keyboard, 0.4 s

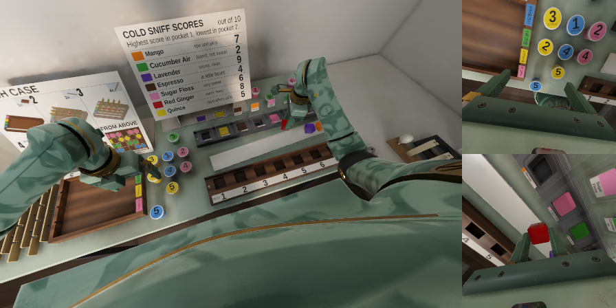R 228 491 402, 0 100 -1, 10 1 99, 37. L -274 432 138, 0 100 0, 95 0 30, 110. Base. Camera 574, 0 89 46, 100 0 0

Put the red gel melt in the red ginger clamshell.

R> d67 w63 q13 x4
